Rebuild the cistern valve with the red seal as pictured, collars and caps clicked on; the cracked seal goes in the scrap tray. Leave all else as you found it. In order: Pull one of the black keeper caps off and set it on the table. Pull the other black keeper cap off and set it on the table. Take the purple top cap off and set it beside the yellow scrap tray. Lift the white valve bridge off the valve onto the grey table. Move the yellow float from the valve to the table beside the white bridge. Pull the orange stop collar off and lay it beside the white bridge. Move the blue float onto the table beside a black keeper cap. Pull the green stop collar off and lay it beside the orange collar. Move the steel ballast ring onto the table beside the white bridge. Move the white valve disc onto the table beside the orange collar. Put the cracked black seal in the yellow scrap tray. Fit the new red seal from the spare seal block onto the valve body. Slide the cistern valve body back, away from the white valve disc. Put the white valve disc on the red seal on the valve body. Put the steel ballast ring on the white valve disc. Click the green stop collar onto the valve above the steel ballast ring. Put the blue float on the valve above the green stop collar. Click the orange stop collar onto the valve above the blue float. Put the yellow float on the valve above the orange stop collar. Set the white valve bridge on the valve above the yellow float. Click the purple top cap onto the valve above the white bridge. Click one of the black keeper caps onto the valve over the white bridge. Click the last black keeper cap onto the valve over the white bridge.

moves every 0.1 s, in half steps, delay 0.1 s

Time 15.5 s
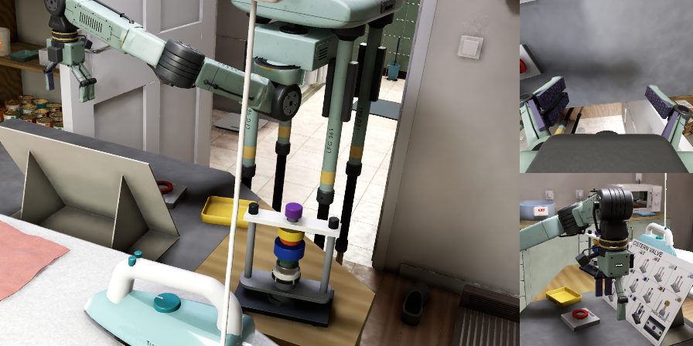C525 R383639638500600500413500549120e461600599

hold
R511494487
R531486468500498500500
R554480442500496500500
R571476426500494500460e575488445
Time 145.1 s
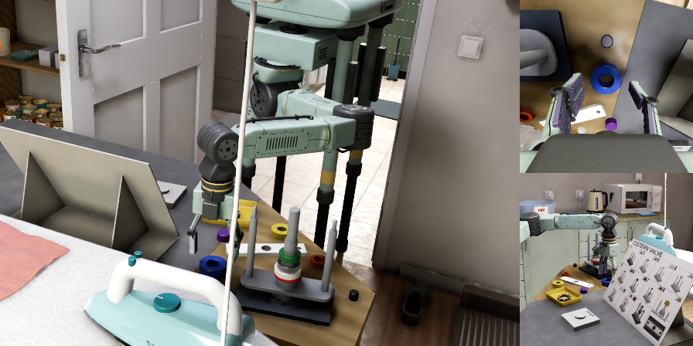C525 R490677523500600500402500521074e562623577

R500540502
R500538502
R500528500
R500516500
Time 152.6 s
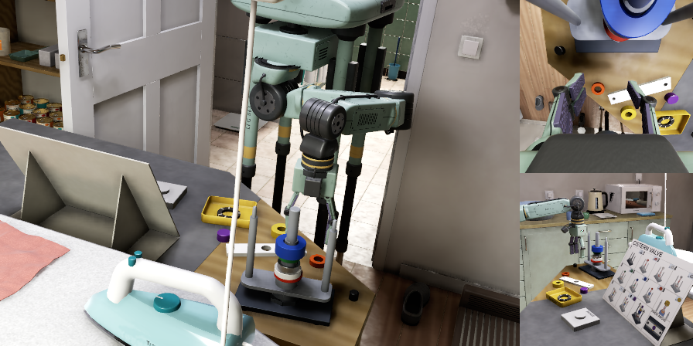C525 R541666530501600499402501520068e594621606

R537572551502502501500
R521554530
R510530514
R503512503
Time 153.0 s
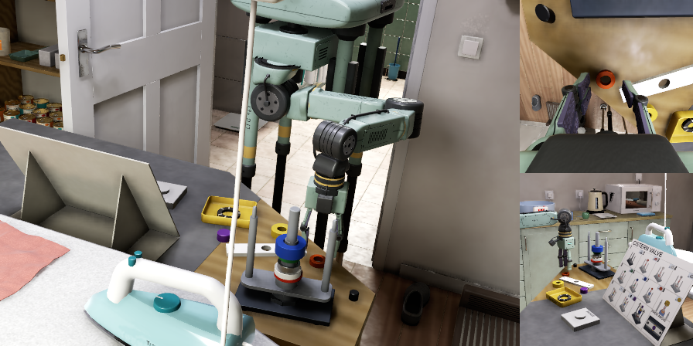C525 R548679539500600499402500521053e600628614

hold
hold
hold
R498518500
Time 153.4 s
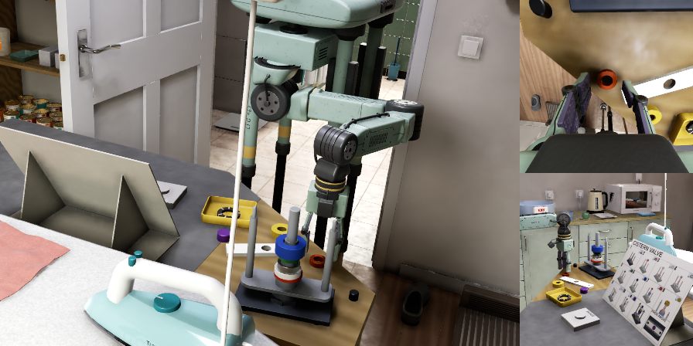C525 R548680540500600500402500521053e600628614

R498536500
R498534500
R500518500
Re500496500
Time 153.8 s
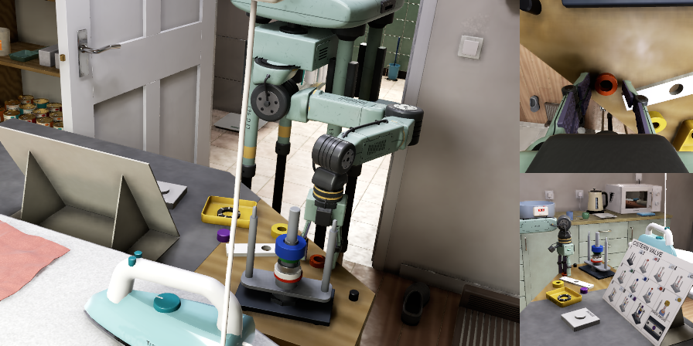C525 R548685540500600500402500521053e600631613

hold
hold
R500502500500500500473
hold
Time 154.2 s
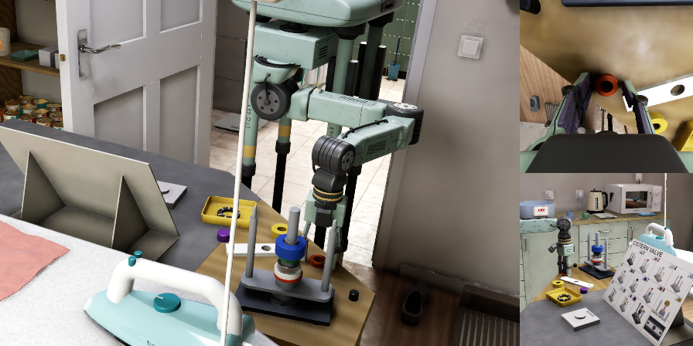C525 R548686540500600500402500521052e600631613

hold
hold
hold
hold
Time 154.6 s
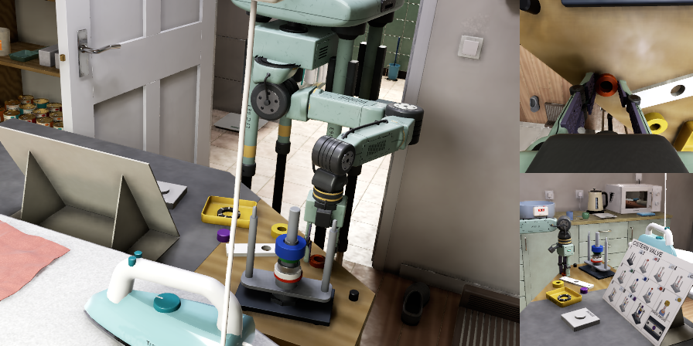C525 R548686540500600500402500521037e600631613

hold
hold
hold
hold
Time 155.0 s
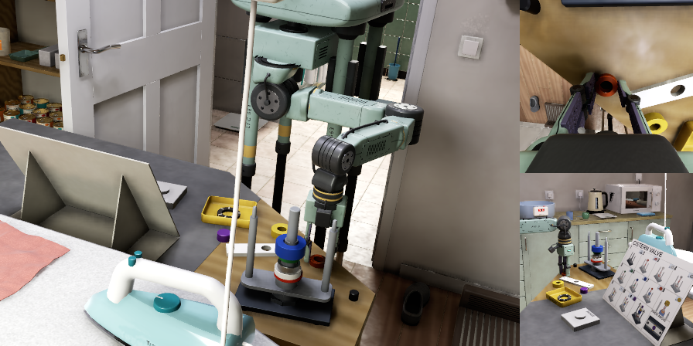C525 R548686540500600500402500521036e600631613

R500474498
R500446498
R497416495e489454490
R493400489e484444485
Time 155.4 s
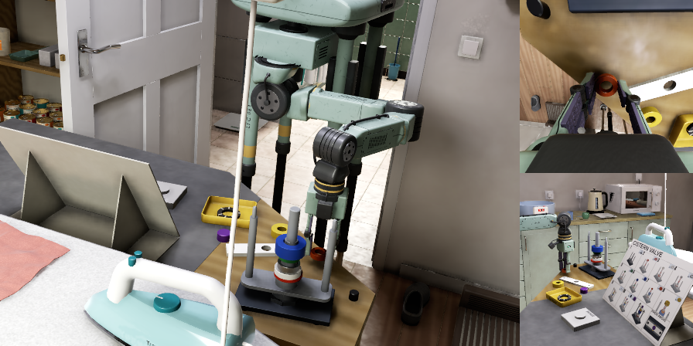C525 R548676539500600500402500521036e599626613

R490394482502498500500e476438479
R486392475e469416481
R482398467e461418476
R478400460e455432467
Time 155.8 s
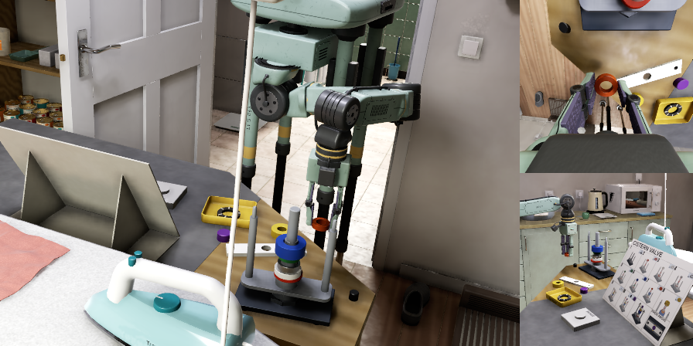C525 R545654534500600500402500520036e593611608

R474410451e449452457
R468416442e438458449
R461424433e429464443
R458432428498498499500e420468439
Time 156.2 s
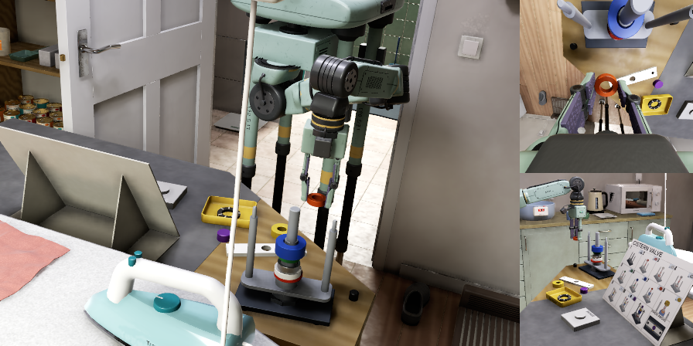C525 R538636523499600501402499520036e580601598

R456446420e411476437
R456462418e405486436
R463486431e420498449
R473508449e444506464
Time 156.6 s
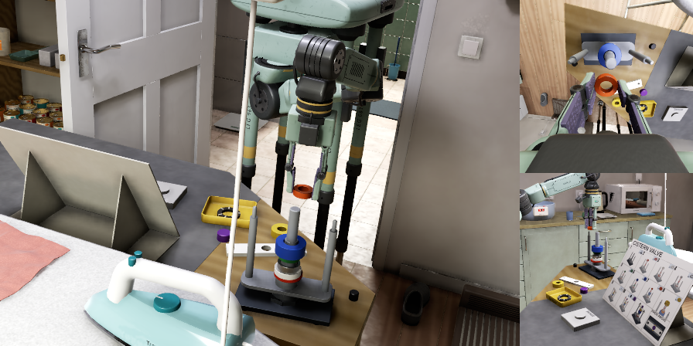C525 R530628507500600501402500519036e561598585

R487516470
R497514488
R501508498
hold
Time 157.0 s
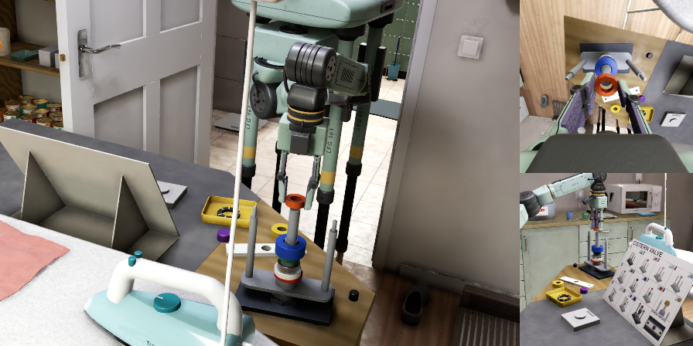C525 R528630503500600500402500519036e558599583

hold
hold
R500510502
R500522502
R500536502
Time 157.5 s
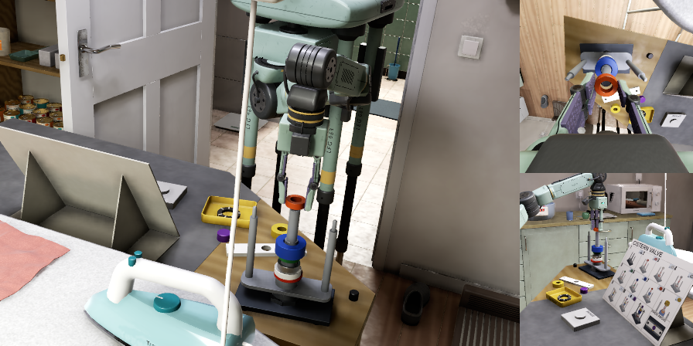C525 R528631503500600500402500519036e559601583

R500546500
R500558500
R500566500e523526503
R500560500
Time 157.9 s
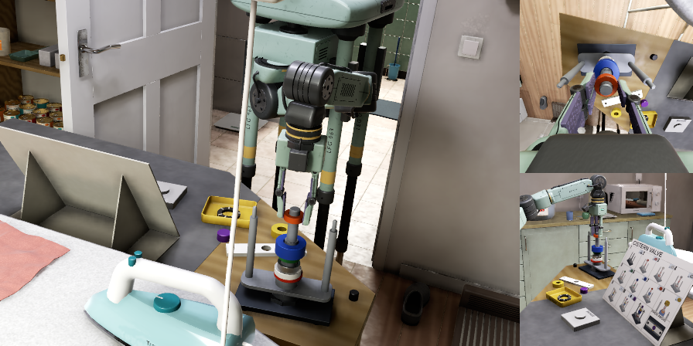C525 R528642503500600500402501519036e564606583

R500540500
R500530500
R500524500
R500528502
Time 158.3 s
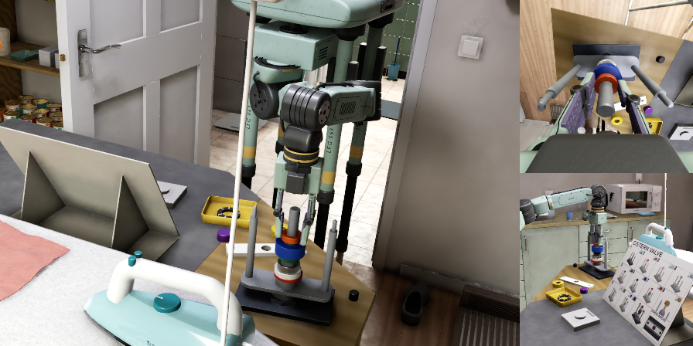C525 R528649503500600500402500519036e566609583

R500536502
R500538500
hold
hold
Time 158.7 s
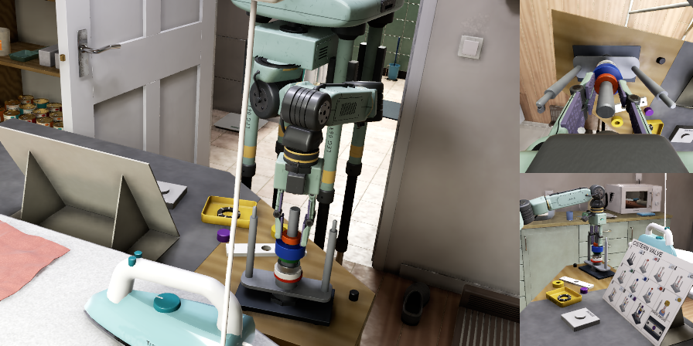C525 R528650503500600498402501519036e566609583

R500516500
R500500500
R500496500
hold
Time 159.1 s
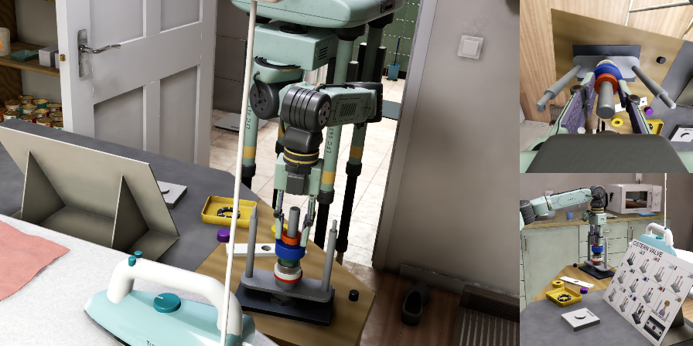C525 R528650503500600500402500519036e566609583

hold
R500496500500500500513
hold
hold
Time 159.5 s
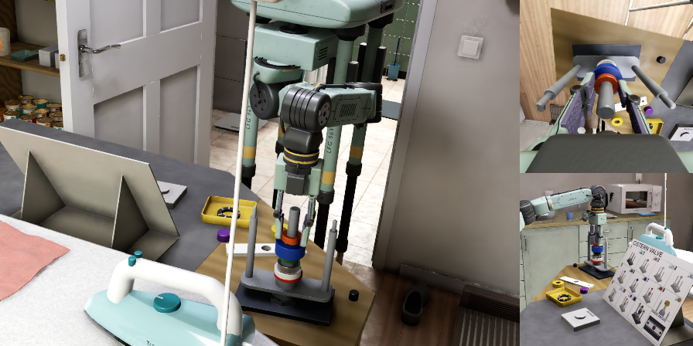C525 R528649503500600499402500519042e566609583

hold
R501498504e501492504
R504488526e519486518
R509476553e541484533
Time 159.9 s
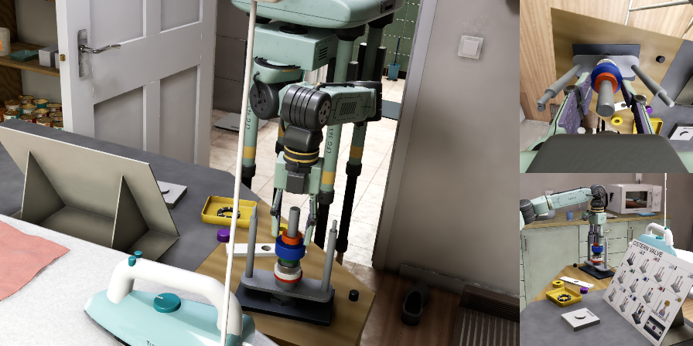C525 R528648505500600500402500519049e567608584

R508476584e564484555
R507490607502500501516e573486565
R505510618502502501500e574496571
R503526616e570506570
